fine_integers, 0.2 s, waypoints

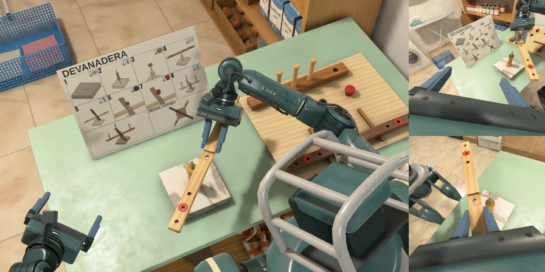R 471 65 192, -49 49 -72, 70 71 1, 30. L 359 439 335, 76 -44 -48, -63 -69 -36, 110. Base. Camera -190 323 1291, 53 -19 -83, -39 -92 -4
47095,6464,19241,-9113,-22335,-3765,2959,35876,43881,33549,23686,-12171,15741,11000,0,0,0

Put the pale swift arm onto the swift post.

48770,9104,19019,-9138,-22283,-3717,0,35866,43884,33553,23685,-12170,15744,11000,29,35,5
